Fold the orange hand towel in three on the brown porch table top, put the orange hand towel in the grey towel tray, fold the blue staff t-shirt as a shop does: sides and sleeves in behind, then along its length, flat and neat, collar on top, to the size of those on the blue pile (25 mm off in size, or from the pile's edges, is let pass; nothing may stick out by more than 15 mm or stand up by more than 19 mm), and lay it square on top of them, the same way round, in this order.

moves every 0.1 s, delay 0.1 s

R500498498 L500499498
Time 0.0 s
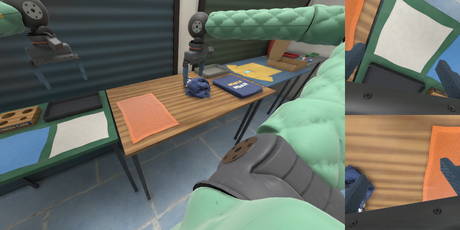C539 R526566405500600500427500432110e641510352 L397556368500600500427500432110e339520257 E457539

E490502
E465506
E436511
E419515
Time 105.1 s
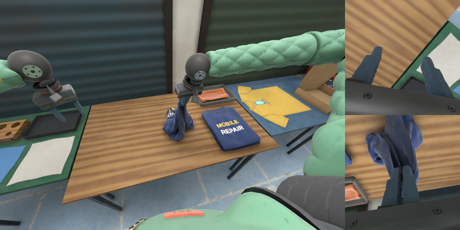C546 R511600370484596524406493465004e645529350 L393600343500600500418500443061e308545249 E486546

R483463506502498505500e491486504 L493498494
R483465505502498505500 L492499494
R483463507503498505500 L492498494
R483464507503499504500 L492498494
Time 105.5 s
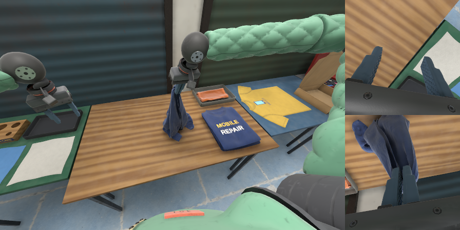C546 R504586373477594526408488463004e642524351 L389600341500600500418500443061e307546245 E486546

R483463506502499505500e489487505 L492499494
R484464506502498505500e490486503 L492499494
R484464505502498505500 L493498494
R484464506503498505500 L493498494
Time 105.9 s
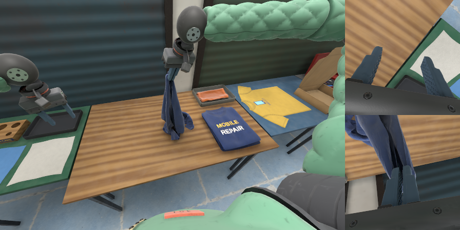C546 R495568376470591529410483460004e638516352 L385600338500600500418500443061e306547239 E486546

R484464506503498505500 L493498494
R483464506502498505500 L493498494
R483463506502498505500e486488505 L492498494
R484464506502498505500e487488504 L492499494
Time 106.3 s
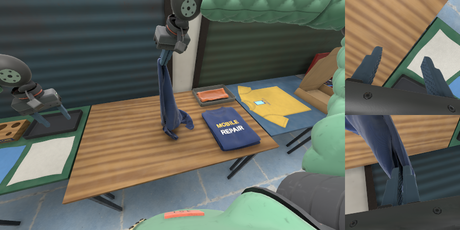C546 R488555379464588530412479457004e634513354 L382600337500600500418500443061e305548236 E486546

R485465505502498505500e486491505 L493499494
R492479503e491496504 L497498496
R499492501501500501500
L502498499
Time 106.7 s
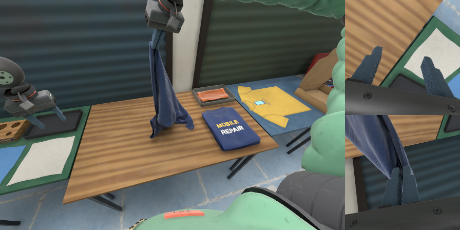C546 R482541382458585532415475454004e631507354 L378600335500600500418500443061e305548232 E486546

hold
hold
hold
R502499498
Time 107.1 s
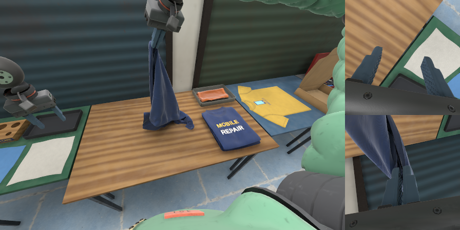C546 R482542382458585532415475454004e630507354 L378599335500600500418500443061e305548232 E486546

hold
hold
hold
E501499
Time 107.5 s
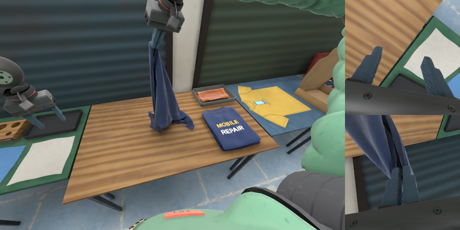C546 R482542382458585532415475454004e631508354 L378599335500600500418500443061e305548232 E486546

E513485
E533460
E551438
E554435
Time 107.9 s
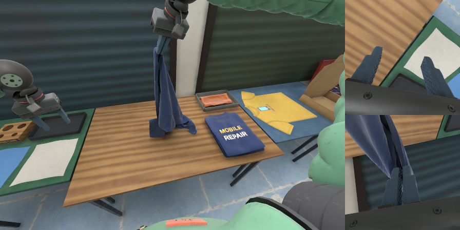C543 R490543382460585534412475459004e637509346 L384600340500600500415500448061e305549241 E489542

E540453
hold
hold
hold
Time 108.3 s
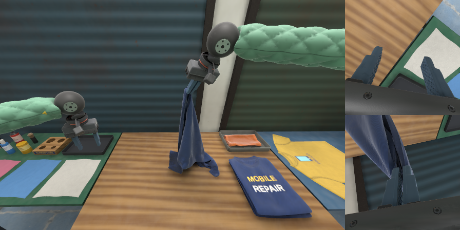C530 R518547379467585541406475476004e656513317 L406605358500600500406500465061e310554276 E500529

hold
hold
hold
hold
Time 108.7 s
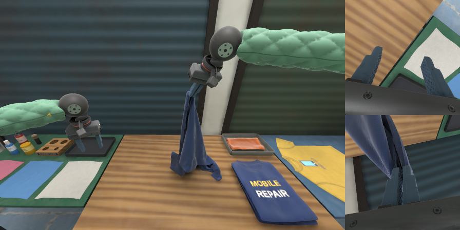C529 R520547379467585541406475477004e656513315 L407605359500600500406500466061e311554278 E500529

hold
hold
hold
hold
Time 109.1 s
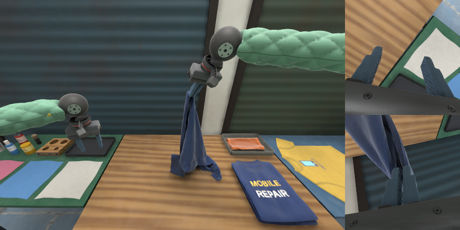C529 R520547379468585541406475477004e656513315 L407605359500600500406500466061e311554278 E500529

hold
hold
hold
hold
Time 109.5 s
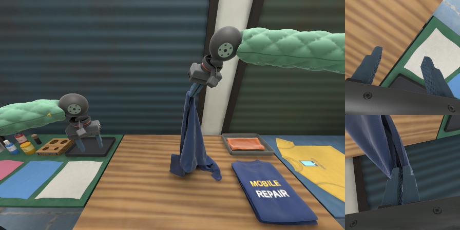C529 R520547379468585541406475477004e656513315 L407605359500600500406500466061e311554278 E500529

hold
hold
hold
hold
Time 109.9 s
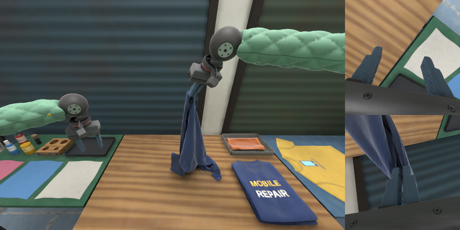C529 R520547379468585541406475477004e656513315 L407605359500600500406500466061e311554278 E500529

hold
hold
hold
hold
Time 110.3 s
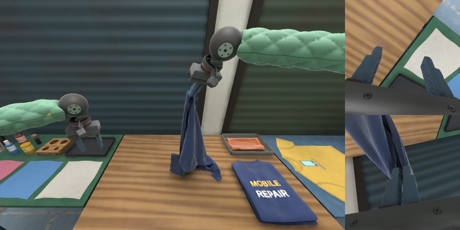C529 R520547379468585541406475477004e656513315 L407605359500600500406500466061e311554278 E500529

hold
hold
R500487499502499502500 L506493499498495495500
R499476500503499503500 L510489499497491490500
R499471500503499503500 L511487499497490488500e501497500
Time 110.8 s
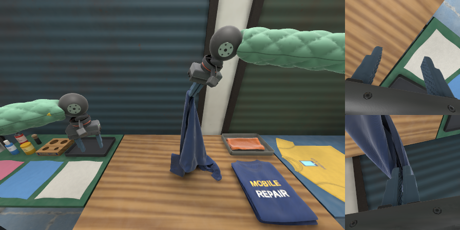C529 R519545379467584542406475476004e656513315 L408604359503600499407502463061e311554278 E500529

R498471500503499502500 L511487498496489488500
R498470500504499502500 L512486498496489488500
R499471501504499503500 L512488499496489487503
R499472501503499503500e496493499 L512487500497489488500
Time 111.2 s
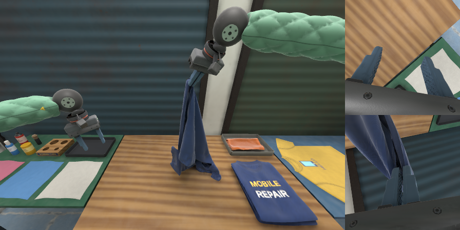C529 R518534380463581545407473474004e656510314 L413599359521598495416516448061e310554275 E500529

R499472500503500503500 L512487499497490488500
R499471500504500502500 L511487498496490488500
R498471500504499502500 L511487499496489488500
R498472500503499503500 L512487499496489488500
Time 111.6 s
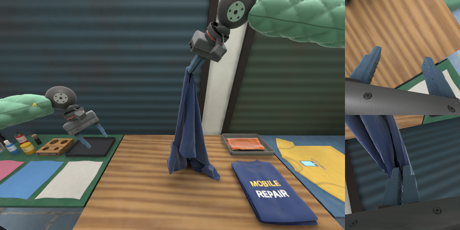C529 R517520381460577549409471472004e655505313 L418593359542591495432528432064e308555270 E500529

R499472501503499503500 L512487499496490488500
R500472500503499502500e495493501 L511488499497490488500
R499472500503499503500e495492500 L512488499497489488503
R498472499504499503500 L511487498497489488500
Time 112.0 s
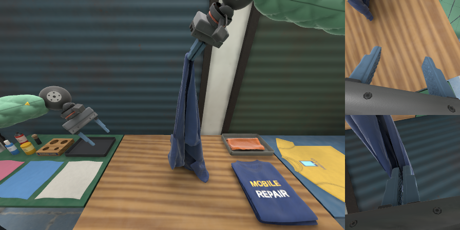C529 R516508382457574552410469469004e654502311 L423589359559581498450534421064e307556265 E500529

R499472500504499502500 L511487498496490488500
R499471501503499502500 L512487499496490488500
R499471501503499503500 L512487500497489488500
R499472500504499503500e494494502 L511488499497489488500
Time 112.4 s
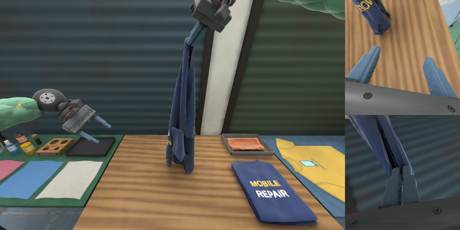C529 R515497383454570554411468467004e652500312 L427584360571571503468536413067e306557262 E500529

R499472499504499503500e493493502 L511488498496490488500
R499472499503499503500e493494503 L511487498496490488500
R499472500503499503500 L512487499497489488503
R499472501504500502500 L512488499497489488500
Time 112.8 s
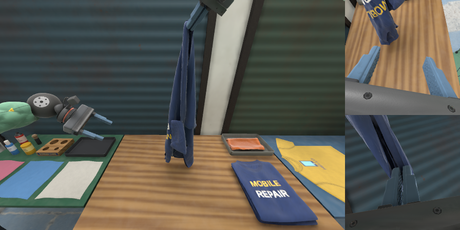C529 R513484383450566557413466464004e650496311 L432578360582555513492535407067e305558255 E500529

R499471501504500502500 L512487499496490488500
R498471500504499503500 L511487499496490488500
R499474500503499503500e493494503 L510488499497490488500
R501484499 L507492498498494493500
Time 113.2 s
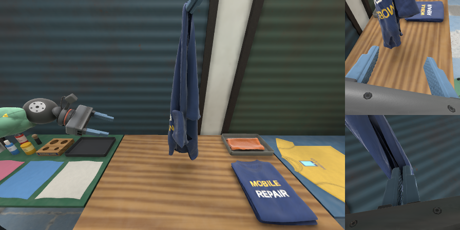C529 R512472384448561560415465461004e648492311 L436573360588541524513529405070e305559251 E500529

L503496498500498498500
hold
hold
hold
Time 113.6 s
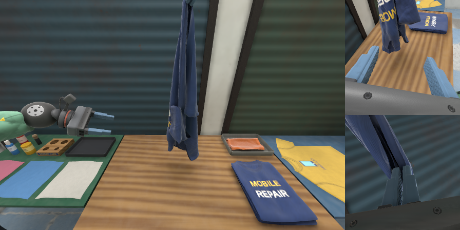C529 R512470384448560560415465461004e647492311 L437572360589537528518527406070e304559251 E500529

R501498498
hold
hold
R502498498
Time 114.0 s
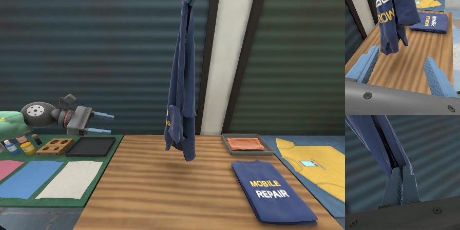C529 R512470384448560560415465461004e647492311 L437572360589537527518527405070e304559251 E500529

hold
hold
hold
hold
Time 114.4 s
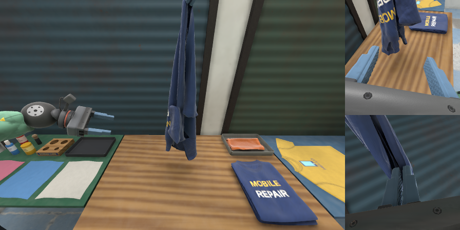C529 R512470384448560560415465461004e647492311 L437572360589537527518527405070e304559251 E500529

hold
hold
hold
hold
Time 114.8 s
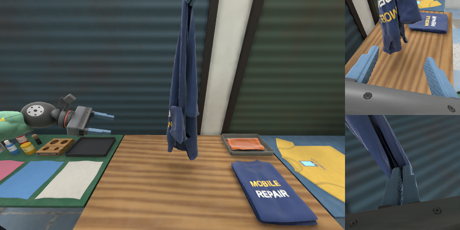C529 R512470384448560560415465461004e647492311 L437572360589537527518527405070e304559251 E500529

hold
hold
hold
hold
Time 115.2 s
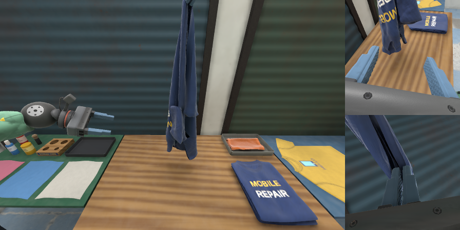C529 R512470384448560560415465461004e647492311 L437572360589537527518527405070e304559251 E500529

hold
hold
hold
hold
hold
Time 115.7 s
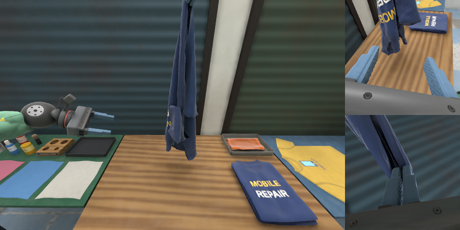C529 R512470384448560560415465461004e647492311 L437572360589537527518527405070e304559251 E500529

hold
hold
hold
hold
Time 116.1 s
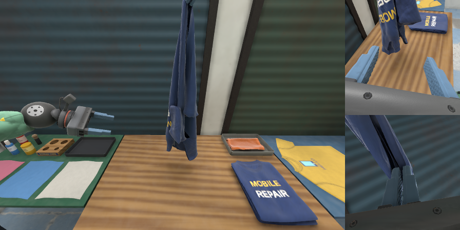C529 R512470384448560560415465461004e647492311 L437572360589537527518527405070e304559251 E500529

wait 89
R502498501501504500500
R502498504501509500500
R501498504500511500500
R500498504500512500500
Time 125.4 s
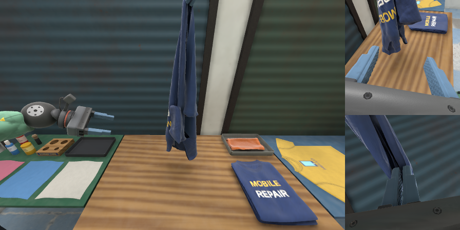C529 R512470386452560564412465467004e646490311 L437572360589537527518527405070e304559251 E500529

R501498505501512500500
R502498505501511501500
R503499504500511501500e488488500
R503499505500512500500
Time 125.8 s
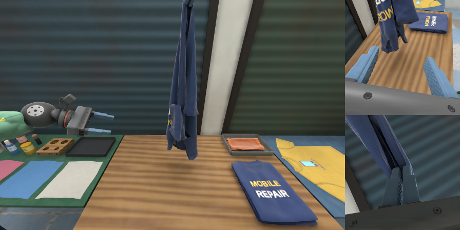C529 R512470389465560572408465485004e641483309 L437573360589537527518527405070e305559251 E500529

R502497504501512500500
R501498504501511500500
R501498504500511500500
R502499505500512500500
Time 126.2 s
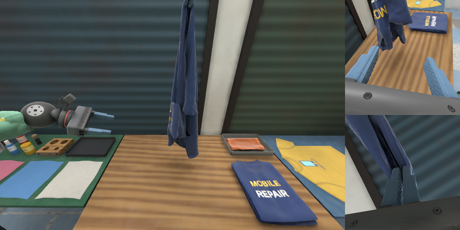C529 R512470391477560577406465499004e637479309 L437572360589537527518528405070e304559251 E500529

R502498505500512500500
R502498505500512500500
R502498504500512500500e481488503
R501498504501511500500e481488503
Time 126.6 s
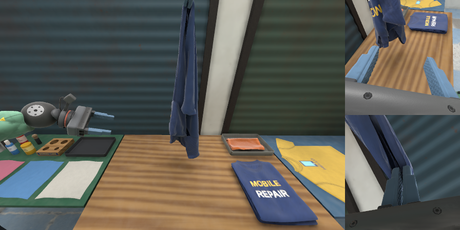C529 R512470394491560579408465516004e631474309 L437572360589537527518527405070e305559251 E500529

R502498504501511500500e481489504
R502498504500511500500
R502499505500512500500
R501499505501512500500
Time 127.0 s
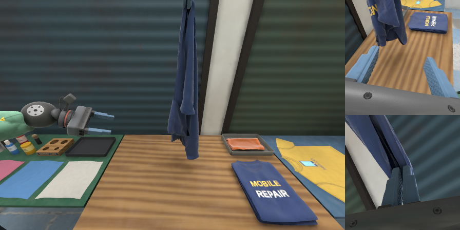C529 R512469397504560580412465531004e625469309 L438572360589537527518528406070e305559251 E500529

R502498505501511500500
R502498504500511500500
R502498504500512500500
R501498504500512500500e475491506
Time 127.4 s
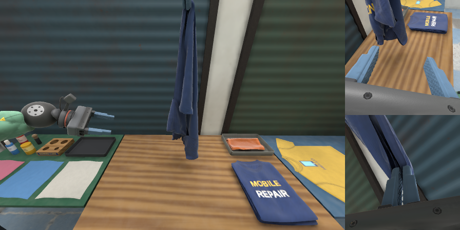C529 R513470400518560578418465546004e618465310 L438572360589537527518527405070e305559251 E500529

R502498504500512500500e476491505
R502498504501511500500
R502499505501511500500
R502499504500511500500
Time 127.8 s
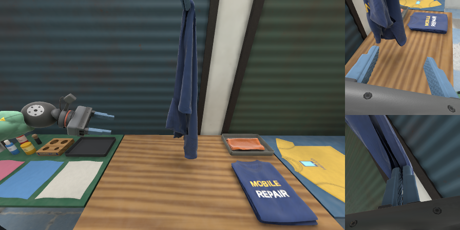C529 R513470403533560573429464561004e608460312 L438572360589537527518527406070e305559251 E500529

R502498502500507500500
hold
hold
hold
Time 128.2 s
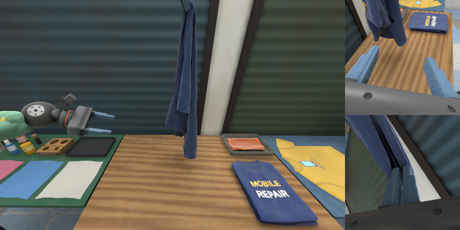C529 R513470404539560570434465566004e605460312 L438572360589537527518527405070e305559251 E500529

hold
hold
hold
L501499499
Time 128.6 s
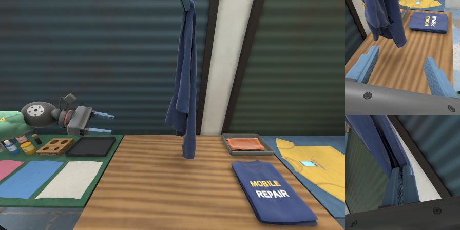C529 R513469404538560570434464566004e605460312 L438572360589537527518528406070e305559251 E500529

hold
hold
hold
hold
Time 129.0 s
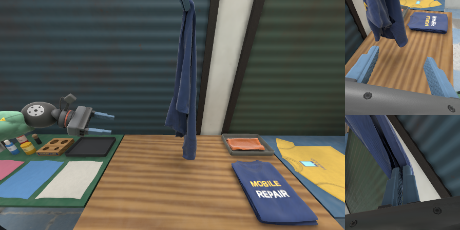C529 R513470404538560570434464566004e605460312 L438572360589537527518527405070e305559251 E500529

hold
hold
hold
hold
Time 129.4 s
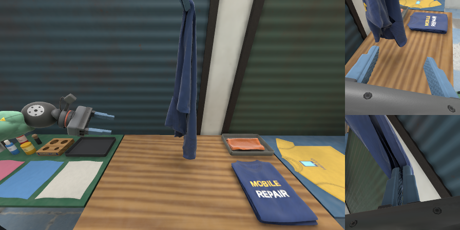C529 R513470404538560570434464566004e605460312 L438572360589537527518527405070e305559251 E500529

hold
hold
hold
hold
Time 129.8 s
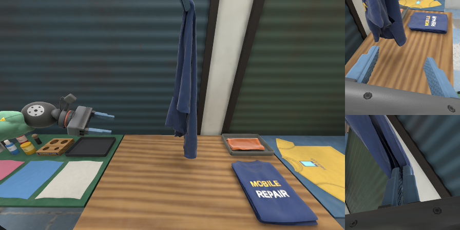C529 R513470404538560570434464566004e605460312 L438572360589537527518527405070e305559251 E500529

hold
hold
hold
hold
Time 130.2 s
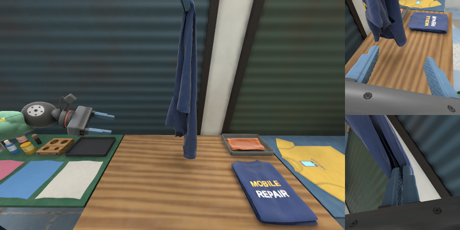C529 R513470404538560570434464566004e605460312 L438572360589537527518527405070e305559251 E500529

hold
hold
hold
hold
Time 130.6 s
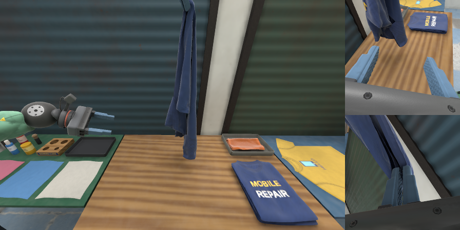C529 R513470404538560570434464566004e605460312 L438572360589537527518527405070e305559251 E500529

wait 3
L502499499499500500500
L503499500498499499500
L505499500496498498500
L507499501495497497500
L508499502493496496500
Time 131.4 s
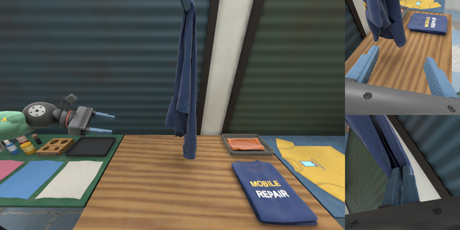C529 R513470404538560570434464566004e605460312 L439573360589537528520523405070e305559253 E500529

L509500503491495495500
L510501503490495495500
L511501504489494494500
L512500504487493493500
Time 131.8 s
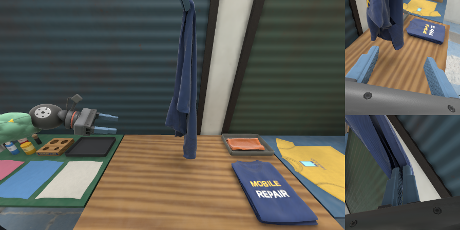C529 R513470404538560570434464566004e605460312 L443574362590534529528507404070e306559256 E500529

L514501505485493492500
L515502505484493490500
L516502505483492490500
L517502506482492490500
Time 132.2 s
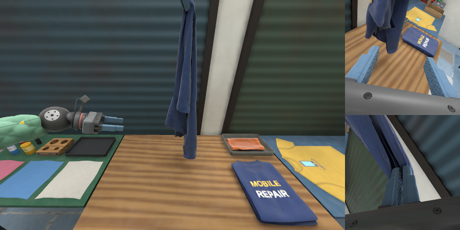C529 R513470404538560570434464566004e605460312 L448575365590529532538480410070e307560262 E500529

L517502506481492489500
L518503506479491487500
L518503505478491486500
L518503505477492486500
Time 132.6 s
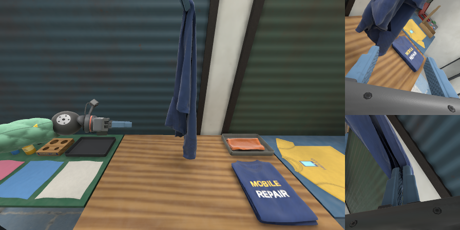C529 R513470404538560570434464566004e605460312 L455577368591522535542447426070e309560269 E500529

Re493502506 L520503505476492486500e507506523
L520504505476492485500e507508523
L520504504475492484500e507507522
L519504504474492484500e509509522
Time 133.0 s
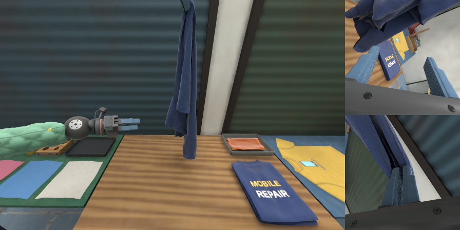C529 R512470404538560570434464566004e605459312 L462579370591517538535419452070e310561276 E500529

L519504503475493484500e509511522
L519504503475493483500
L519504502475494482500
L519504502474494482500
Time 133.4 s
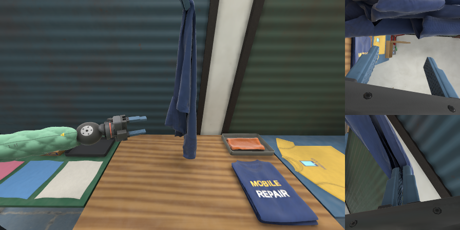C529 R512469404538560570434464566004e604459312 L471581373589509544511401496070e314563286 E500529

L518505502474495482500e511512522
L517504501476495483500e510511520
L516504500477495483500e509513518
L516504500477496482500e509513518
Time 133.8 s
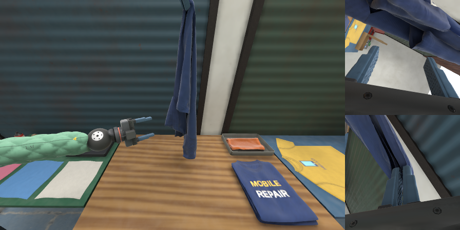C529 R512469404538560570434464566004e604459311 L477584374588503548487406530070e317565292 E500529

L515504500478497483500e511513518
L514505500478497483500e510512517
L512504499480497484500e509509515
L512503498481497484500e510510515
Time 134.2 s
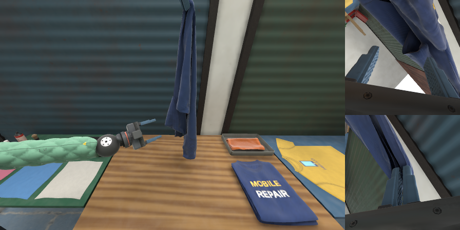C529 R512469404538560570434464566004e604459311 L483587375584497554459432561070e322570301 E500529

L511504499482498485500e510510514
L511504499483498486500e508510513
L510503498485498487500e508509512
L508503498486499488500e507510509
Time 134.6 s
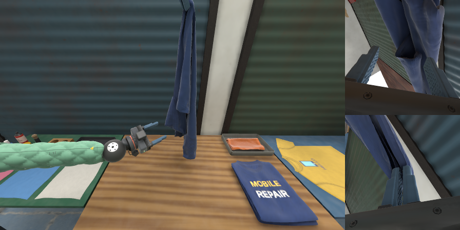C529 R512469404538560570434464566004e604459311 L487589375582494557446459573070e325572305 E500529

L508502498487499488500e506509509
L507502498489499490500e506509508
L506502498491499492500e506508507
L505501498492499493500e505506506
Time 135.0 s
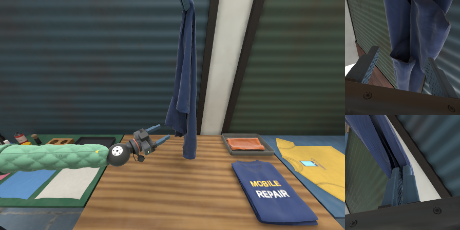C529 R512469404538560570434464566004e604459311 L490591375579491560439487578070e328575309 E500529

L505501498494500494500e505504506
L504500499495500495500
hold
L502499498499500499500
